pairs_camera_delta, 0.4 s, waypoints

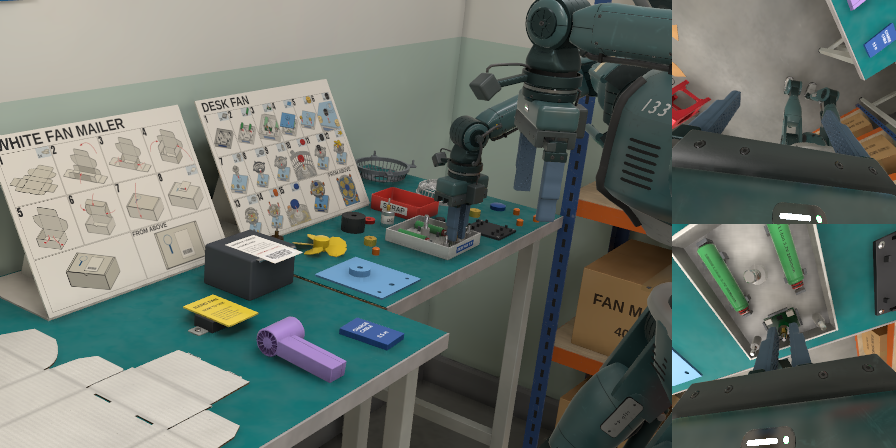R 242 19 1965, -8 94 34, 72 -18 67, 15. L 240 -35 1180, -8 94 33, -4 -33 94, 110. Base. Camera 679, 8 -94 -33

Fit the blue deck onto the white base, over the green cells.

R: position x=+1 y=-22 z=-8 | L: position x=+0 y=+1 z=+0 | base forward=+0 left=+0 turn_left=+0.0
